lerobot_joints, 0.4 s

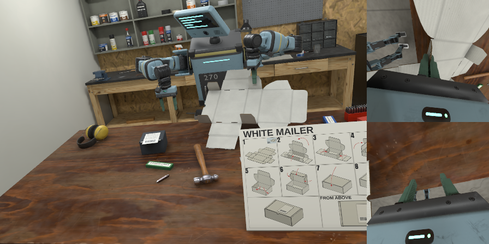R joints 126 39 -103 83 -77 88 -137, 562 -253 140, -1 1 -100, -1 -100 -1, 60. L joints 126 40 -85 93 -78 104 -49, 507 218 231, 0 0 -100, 97 -24 0, 2. Torso joints 452. Base. Camera 1992 144 633, -91 -21 -37, -17 97 -15
{"right_j1.pos": 126.0, "right_j2.pos": 39.2, "right_j3.pos": -103.4, "right_j4.pos": 82.9, "right_j5.pos": -77.1, "right_j6.pos": 87.9, "right_j7.pos": -137.4, "right_grip.pos": 55, "left_j1.pos": 125.5, "left_j2.pos": 40.3, "left_j3.pos": -84.9, "left_j4.pos": 93.3, "left_j5.pos": -77.8, "left_j6.pos": 103.5, "left_j7.pos": -49.2, "left_grip.pos": 2, "t1.pos": 452.2, "forward.pos": 0.0, "left.pos": 0.0, "turn_left.pos": 0.0}

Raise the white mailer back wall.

{"right_j1.pos": 126.0, "right_j2.pos": 39.2, "right_j3.pos": -103.4, "right_j4.pos": 82.9, "right_j5.pos": -77.1, "right_j6.pos": 87.9, "right_j7.pos": -137.5, "right_grip.pos": 55, "left_j1.pos": 123.7, "left_j2.pos": 37.2, "left_j3.pos": -84.2, "left_j4.pos": 76.5, "left_j5.pos": -83.3, "left_j6.pos": 104.9, "left_j7.pos": -90.4, "left_grip.pos": 0, "t1.pos": 452.2, "forward.pos": 0.1, "left.pos": 0.1, "turn_left.pos": 0.0}
